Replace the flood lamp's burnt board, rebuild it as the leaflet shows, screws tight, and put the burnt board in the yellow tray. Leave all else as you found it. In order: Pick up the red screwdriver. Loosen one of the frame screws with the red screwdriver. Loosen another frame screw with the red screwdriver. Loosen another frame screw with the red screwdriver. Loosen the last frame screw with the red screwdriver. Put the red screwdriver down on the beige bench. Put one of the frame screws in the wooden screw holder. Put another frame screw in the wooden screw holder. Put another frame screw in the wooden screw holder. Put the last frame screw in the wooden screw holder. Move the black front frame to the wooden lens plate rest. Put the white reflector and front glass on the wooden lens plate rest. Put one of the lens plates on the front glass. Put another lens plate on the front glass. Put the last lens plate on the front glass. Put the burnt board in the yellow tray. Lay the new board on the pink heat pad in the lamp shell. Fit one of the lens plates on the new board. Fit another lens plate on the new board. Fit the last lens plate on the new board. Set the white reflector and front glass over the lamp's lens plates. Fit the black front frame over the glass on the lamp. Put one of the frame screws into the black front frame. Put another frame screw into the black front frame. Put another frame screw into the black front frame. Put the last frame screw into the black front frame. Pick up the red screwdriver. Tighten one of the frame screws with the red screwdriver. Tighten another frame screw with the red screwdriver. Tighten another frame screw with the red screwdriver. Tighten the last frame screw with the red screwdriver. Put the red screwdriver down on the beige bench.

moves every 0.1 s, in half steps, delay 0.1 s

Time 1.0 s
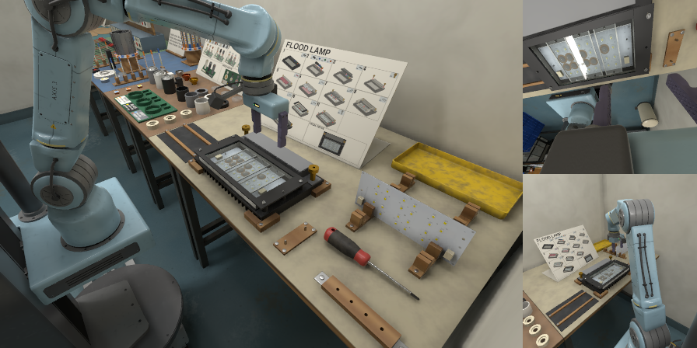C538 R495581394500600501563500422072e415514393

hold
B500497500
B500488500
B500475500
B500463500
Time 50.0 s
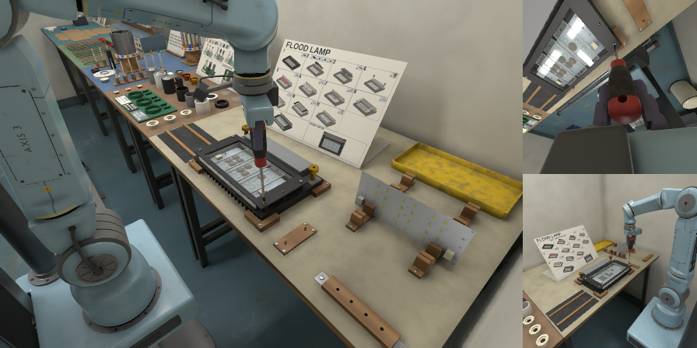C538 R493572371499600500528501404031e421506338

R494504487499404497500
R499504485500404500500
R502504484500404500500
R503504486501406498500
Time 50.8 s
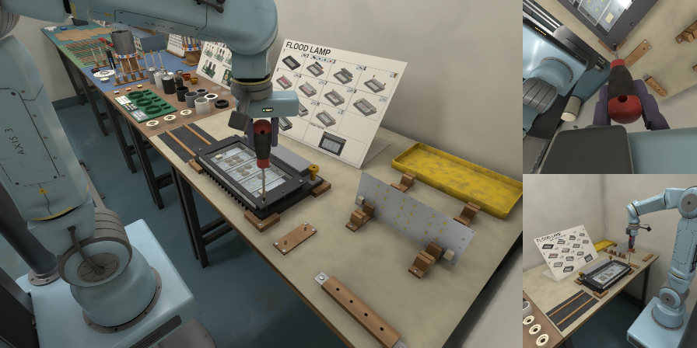C538 R493572365499600500599501513031e419506336

R514504492501406498500
R516504497500404500500
R515504499500410500500
R509504499501444498500
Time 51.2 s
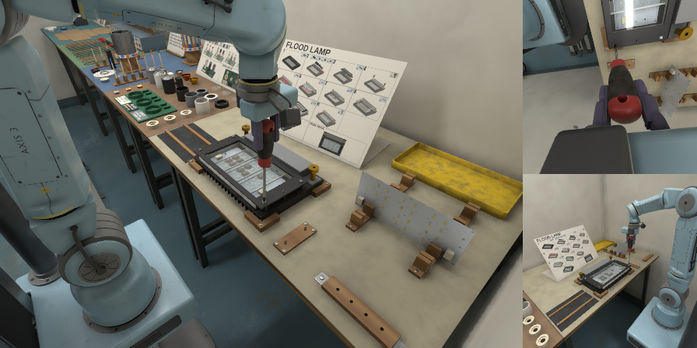C538 R496571363499600499567501574031e421506337

hold
R502504501500494500500
hold
hold
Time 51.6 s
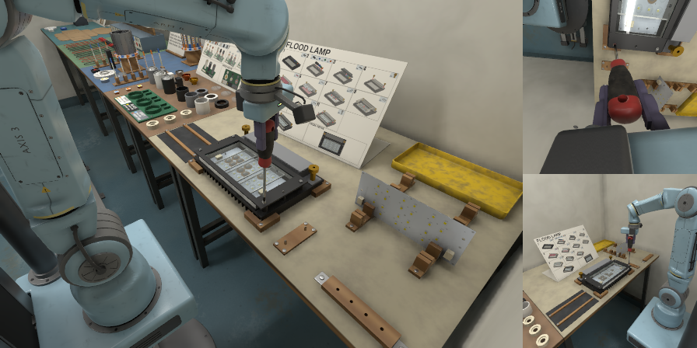C538 R497572363500600500554500584031e422506337

R493500502501538498500
R488494504501578498500
R485492505501592498500
R486494508500594500500
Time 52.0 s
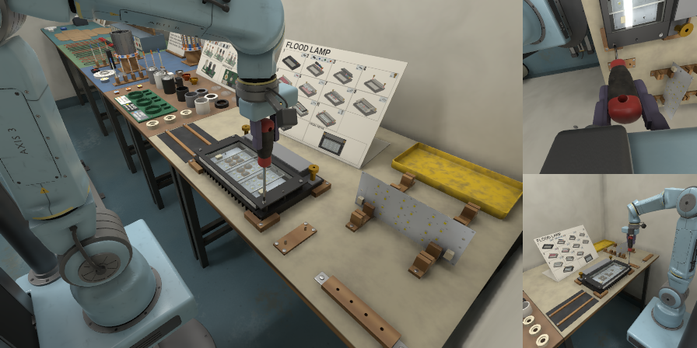C538 R495571364500600500581500558031e421506336

R486498508500594500500
R490500511500592500500
R491500514500594500500
R494500515500592500500
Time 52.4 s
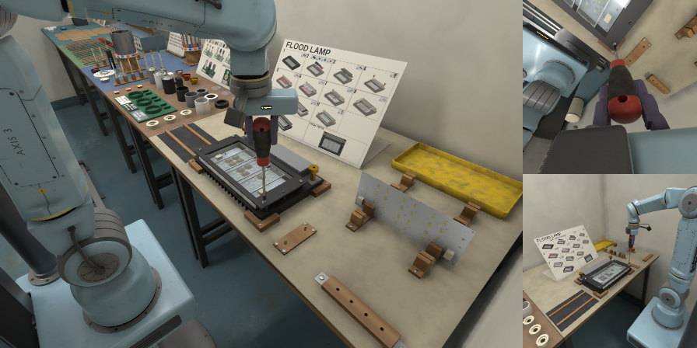C538 R493570365500600500600500491031e419506335

R496500516500594500500
R499498515500592500500
R503500516500594500500
R505500515500592500500
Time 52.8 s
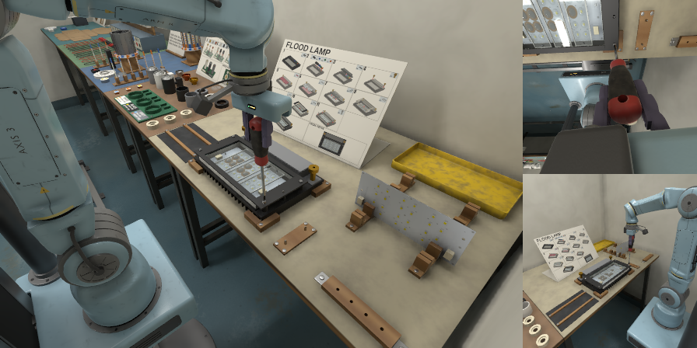C538 R492570369500600500570500428031e419506336

R506500513500594500500
R509500512501596498500
R511500510501596498500
R514500509500596500500
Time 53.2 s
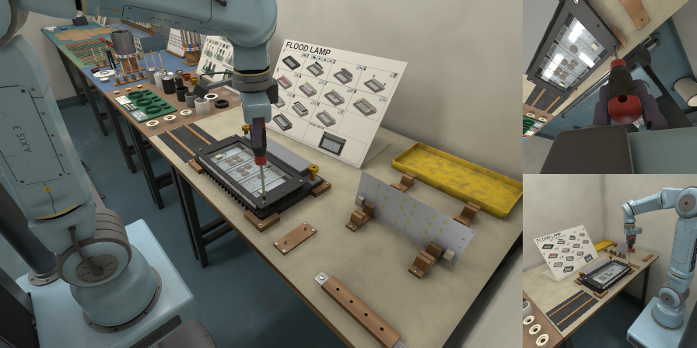C538 R494570372501600500505500400031e421506338

R515500506500598500500
R516500502502598501500
R517500500502600501500
R516500497500600500500
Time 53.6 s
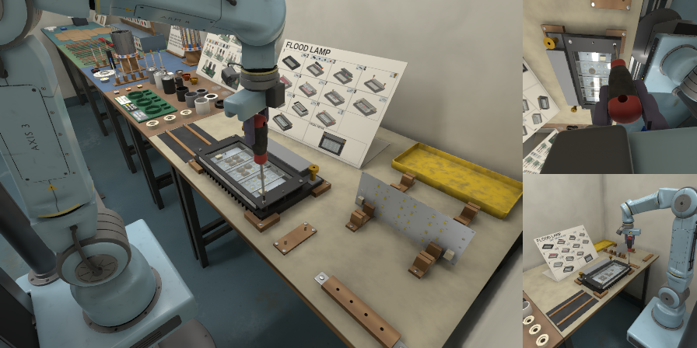C538 R497570373500600500435500424031e424506339

R515500495500600500500
R514498490501600498500
R513500488501602498500
R509500486500602500500
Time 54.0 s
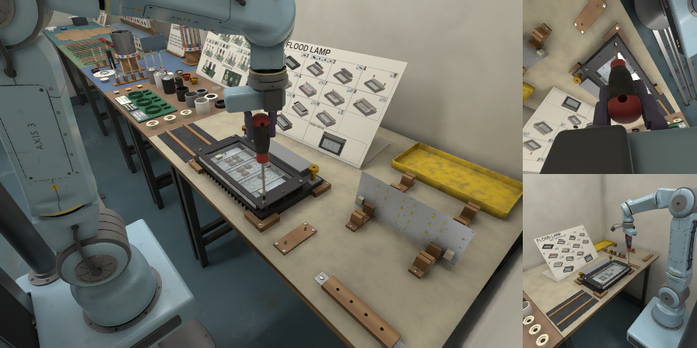C538 R500570371500600500401500490031e426506341

R506504485500602500500
R502510484500600500500
R500508489500554500500
R500506504500474500500
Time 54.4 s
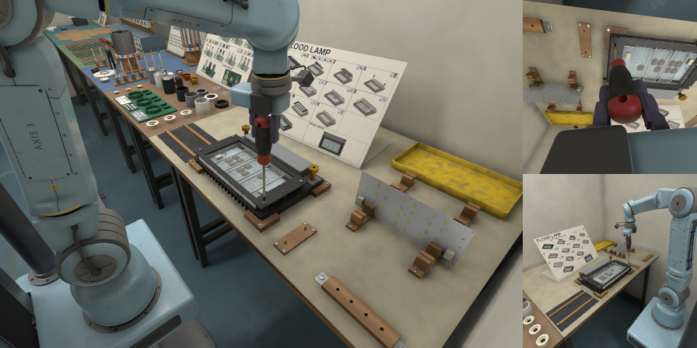C538 R501571368500600500419500559031e427506340

R497504514500416500500
R494504515500398500500
R493504514500398500500
R491504514500398500500
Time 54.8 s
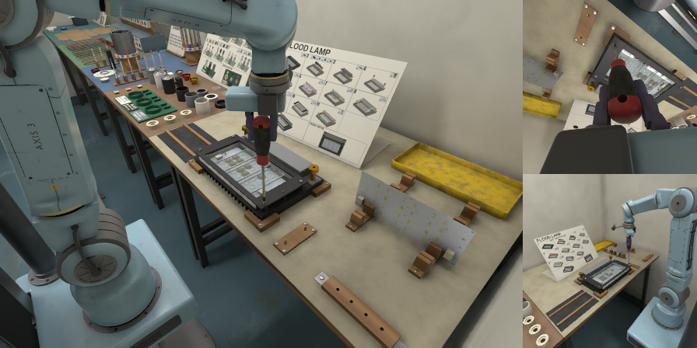C538 R501571371500600501400500504031e427506340

R487504512498396499500
R484504509498396499500
R483504505500396500500
R485504501500396500500
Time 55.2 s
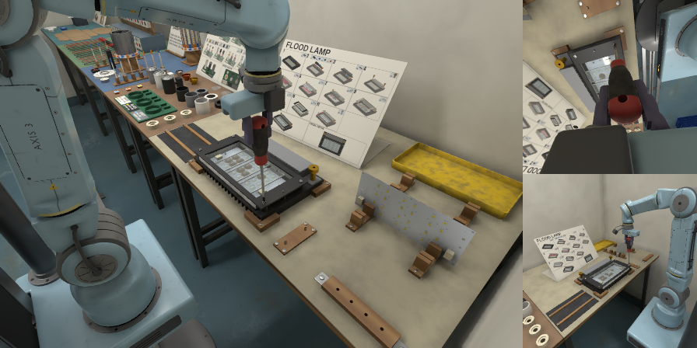C538 R498571373500600500425500434031e425506340

R485504499498398499500
R486504497498400499500
R486504493500400500500
R487504489500398500500
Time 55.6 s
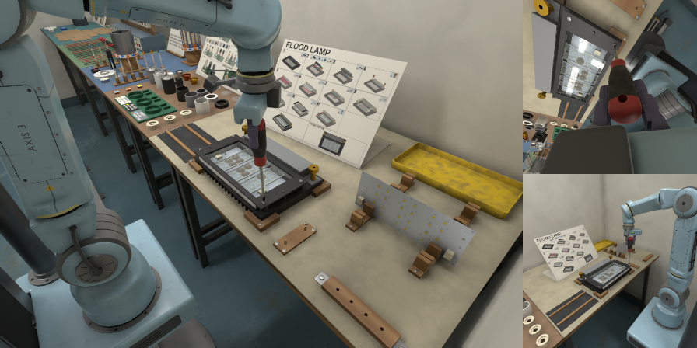C538 R494571372500600500491500400031e423506339

R490504488498402499500
R493504489498402499500
R495504485498404499500
R497504484501404498500
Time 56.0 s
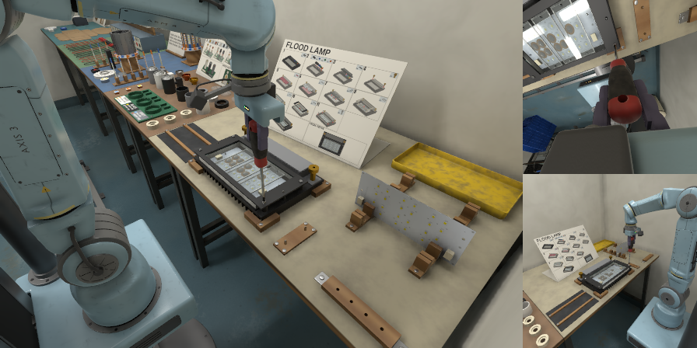C538 R492571369499600500559500420031e420506337

R499504485501406498500
R505504487498404499500
R507504486500404500500
R509504486500402500500
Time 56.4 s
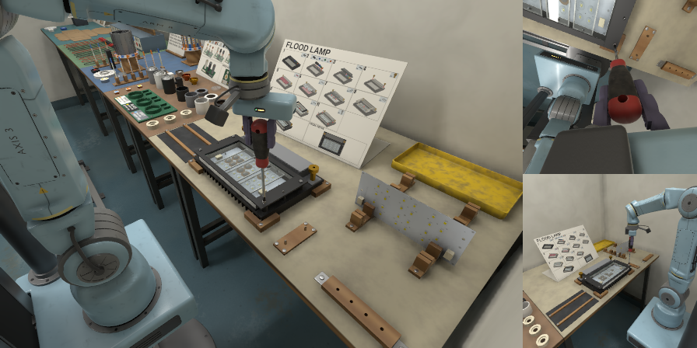C538 R492571366500600500597500477031e419506336

R510504489501404498500
R512504491501404498500
R513504494500404500500
R516504497500404500500
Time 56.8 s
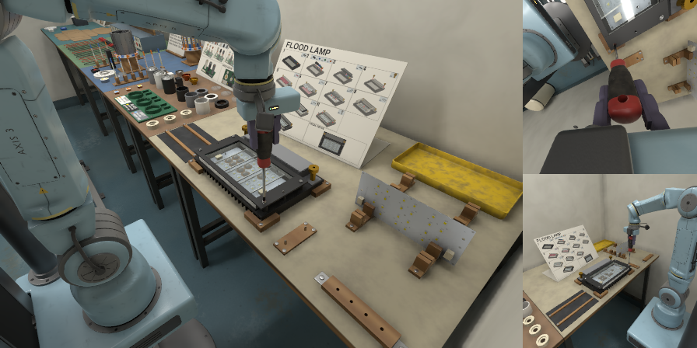C538 R495571364500600500589500546031e420506336

R516504497500410500500
R509504499501444498500
hold
hold
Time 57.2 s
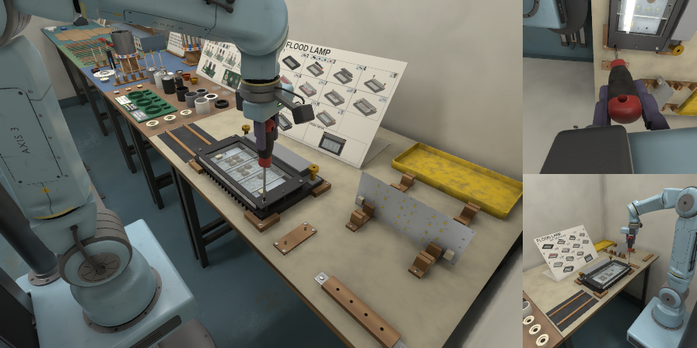C538 R497571363500600500555500584031e422506337

R502504501500498500500
hold
hold
R499492502
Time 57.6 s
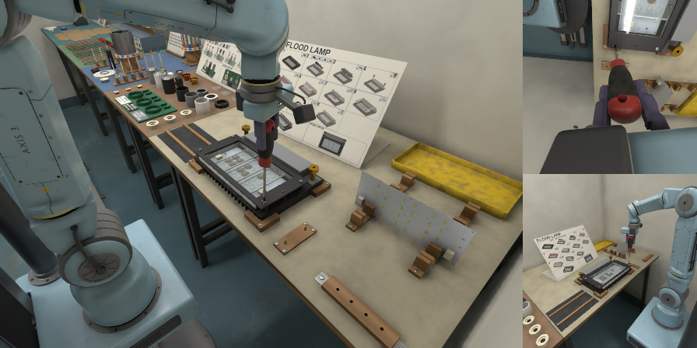C538 R497571363500600500554500584031e422506337

R499480504500502500500
R498474510500516500500
R496478522500534500500
R491482535500556500500
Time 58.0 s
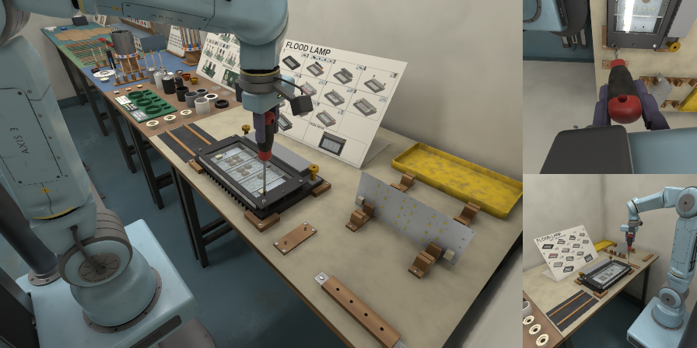C538 R497567365500600500562500579031e421506337

R489486543500574500500
R489490547500580500500
R490492550500582500500
R488494549500580500500
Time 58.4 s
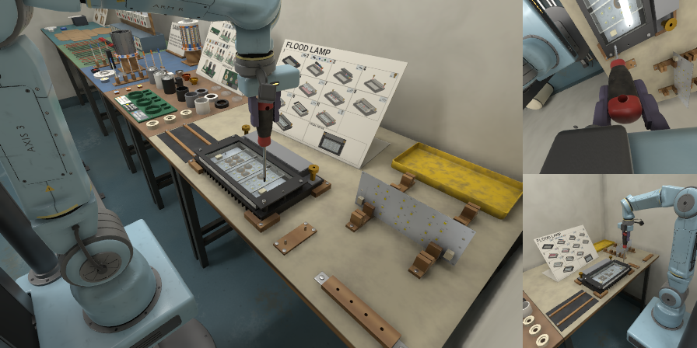C538 R495565374500600500594500535031e422506338

R488494551500582500500
R488494549501582498500
R490496550501582498500
R488498549500584500500
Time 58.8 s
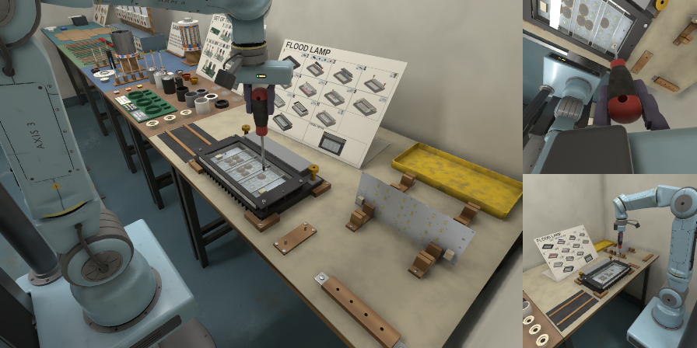C538 R492563385501600500596499473031e424506341

R488500549502584501500
R488498549502584501500
R490498552500584500500
R490500552500584500500
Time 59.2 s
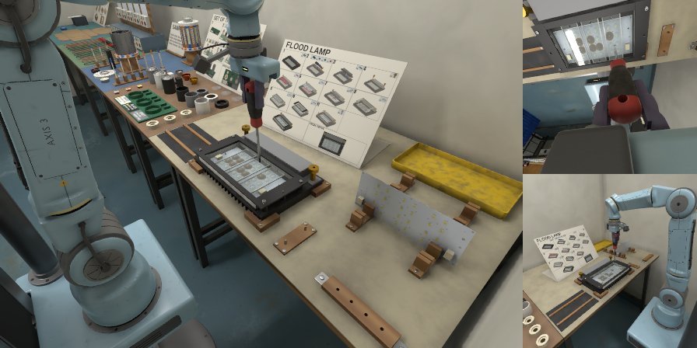C538 R489563396500600500561500420031e426506344

R488500551500586500500
R488500551500586500500
R488500549502584501500
R488502549502586501500
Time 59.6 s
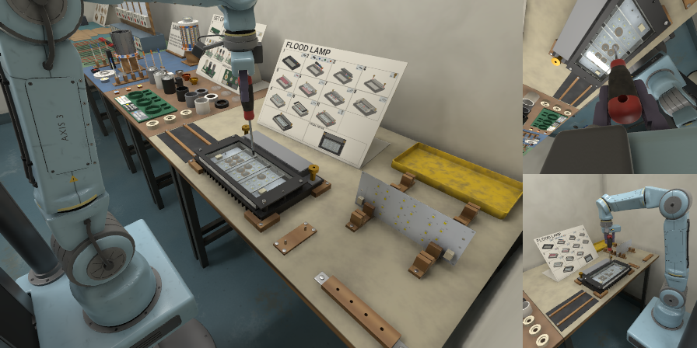C538 R487563407500600500500500400031e429507349

R490502550501584498500
R488502551500586500500e504506536
R487502553500590500500e503508537
R486504555500590500500
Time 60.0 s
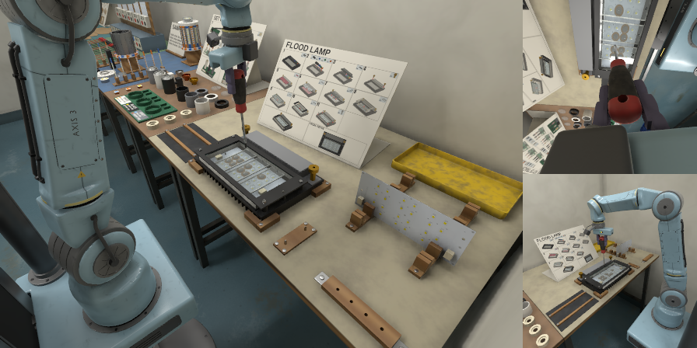C538 R484563418500600500439500421031e431508356

R490504552503588499500
R487504553503588499500
R487506553500590500500
R489510553500590500500
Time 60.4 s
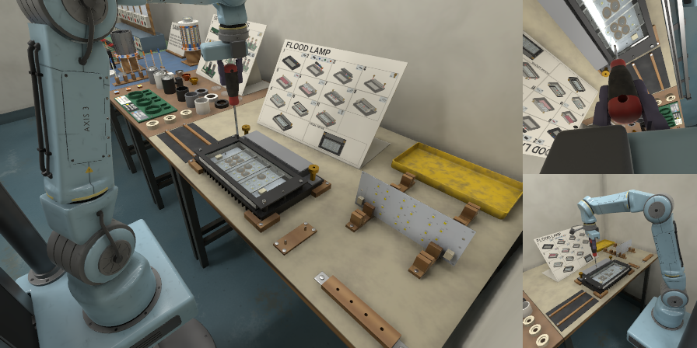C538 R481564430500600500403500476031e433511364

R488510551501586498500
R488512545503576499500
R492514533502558501500
R497514520500538500500
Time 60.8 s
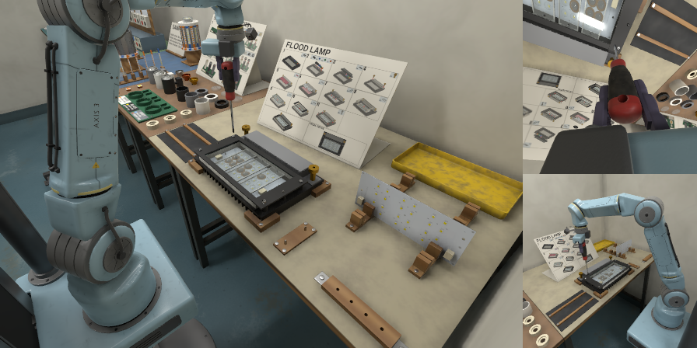C538 R479567441500600500407500536031e433514373

R498508510500520500500
R499504504
hold
hold
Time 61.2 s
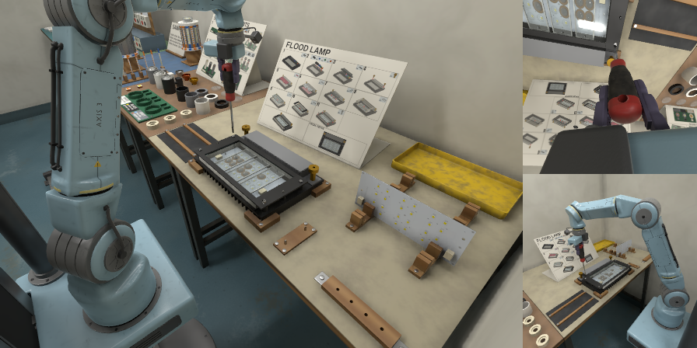C538 R478569443500600500412500548031e433515375

R500500500
R499506504
R495512507
R496516505
R499514502
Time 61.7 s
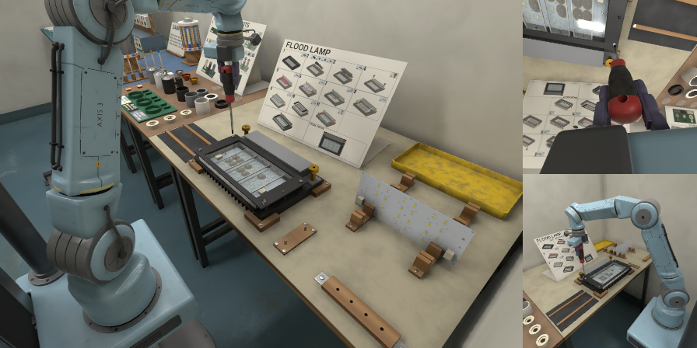C538 R478570443500600500412500548031e433515376

R500512500
R500510500
hold
hold
R499504502
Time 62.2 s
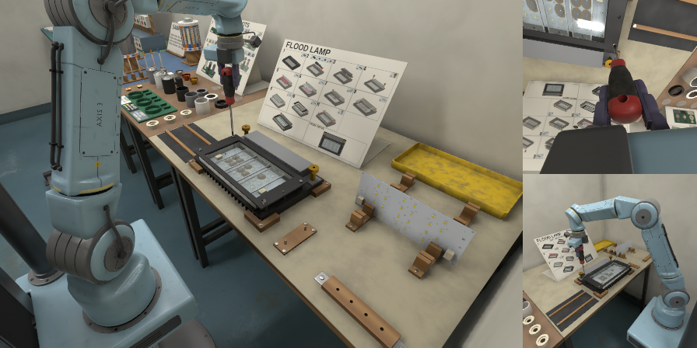C538 R478572443500600500412500548031e433515376

R499498502
R501496503
R501494503
R501500503
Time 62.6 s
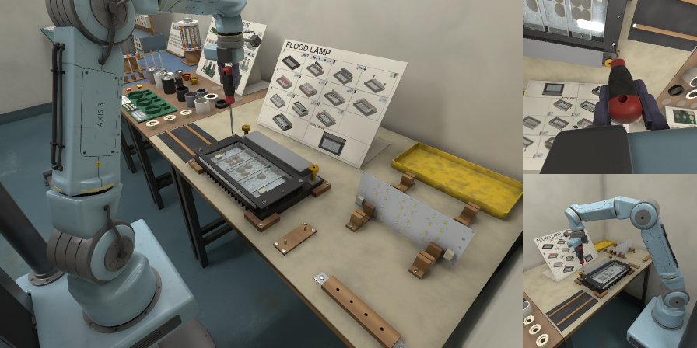C538 R478571444500600500412500548031e433515377

R502506501
R500510500
R500510500501502498500
hold
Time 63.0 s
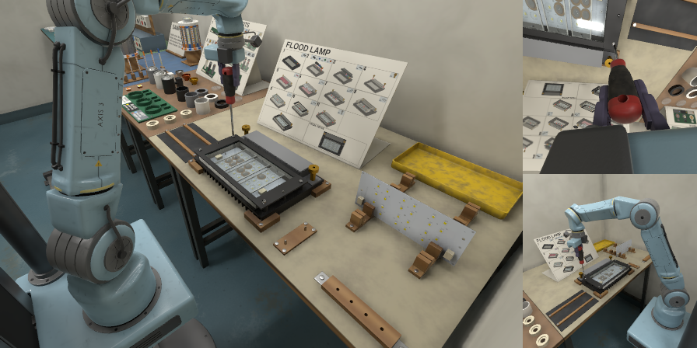C538 R478571444500600500412500548031e433515377

hold
R502504501500500500500
R500496500
R497494497
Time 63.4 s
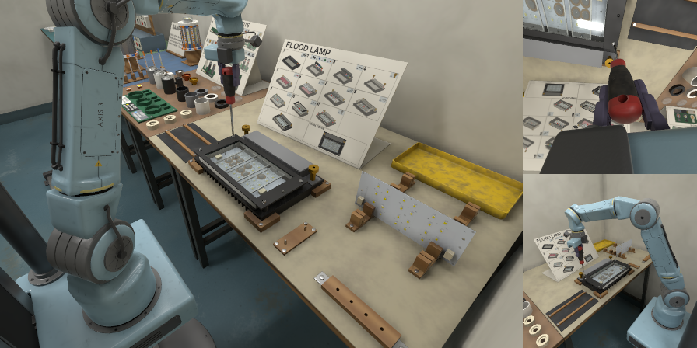C538 R478571444500600500413500549031e433515377

R496494492
R498502495
R499508497
R500510500
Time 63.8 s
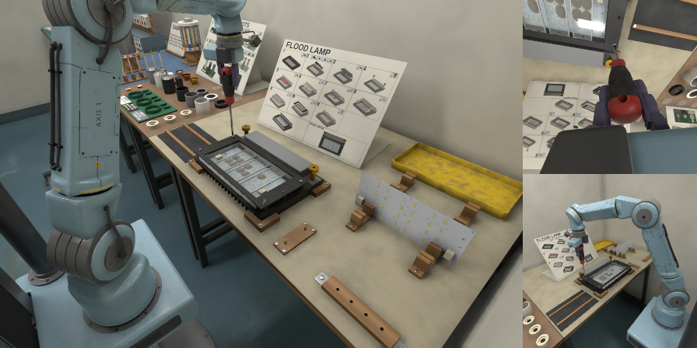C538 R478571443500600500413500549031e433515376

R500510500
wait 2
R499504502
R499498502
R499496504
